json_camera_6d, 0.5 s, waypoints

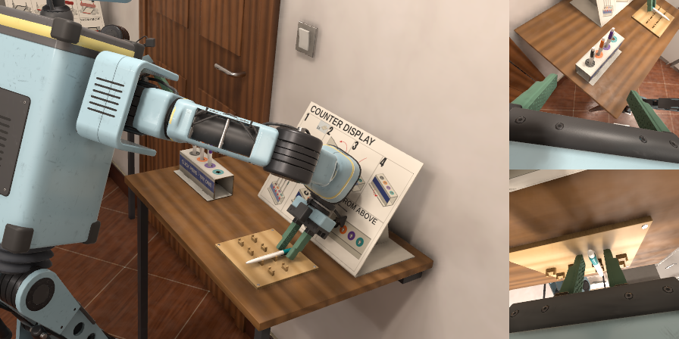R 76 190 1496, -59 81 3, 53 41 -74, 30. L -280 -206 1814, 57 82 5, -46 37 -81, 110. Base. Camera 849, 8 -89 -44
{"right": {"position": [0.076, 0.190, 1.496], "rotation": [0.609, 0.415, 0.676, 0.535, 0.415, -0.736], "gripper": 0.030}, "left": {"position": [-0.280, -0.206, 1.814], "rotation": [0.683, -0.437, -0.586, -0.458, 0.369, -0.809], "gripper": 0.110}, "base": [0.000, 0.000, 0.000]}

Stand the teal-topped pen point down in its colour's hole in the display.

{"right": {"position": [0.076, 0.191, 1.496], "rotation": [0.612, 0.414, 0.674, 0.535, 0.411, -0.738], "gripper": 0.000}, "left": {"position": [-0.280, -0.206, 1.814], "rotation": [0.683, -0.437, -0.586, -0.458, 0.369, -0.809], "gripper": 0.110}, "base": [0.000, 0.000, 0.000]}
